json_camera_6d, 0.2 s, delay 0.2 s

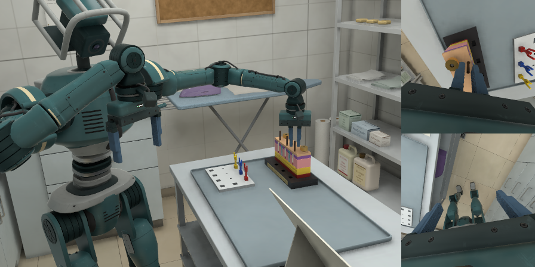R -145 35 964, 6 94 33, -65 29 -70, 110. L 347 35 1533, 6 94 34, -96 -3 28, 14. Base. Camera 1573, -6 -94 -33
{"right": {"position": [-0.145, 0.035, 0.964], "rotation": [0.755, 0.172, -0.633, -0.653, 0.291, -0.699], "gripper": 0.110}, "left": {"position": [0.347, 0.035, 1.533], "rotation": [-0.270, 0.342, -0.900, -0.961, -0.033, 0.276], "gripper": 0.014}, "base": [0.000, 0.000, 0.000]}

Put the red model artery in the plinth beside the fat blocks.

{"right": {"position": [-0.145, 0.035, 0.964], "rotation": [0.754, 0.172, -0.633, -0.653, 0.291, -0.699], "gripper": 0.110}, "left": {"position": [0.346, 0.021, 1.528], "rotation": [-0.270, 0.342, -0.900, -0.961, -0.033, 0.275], "gripper": 0.019}, "base": [0.000, 0.000, 0.000]}
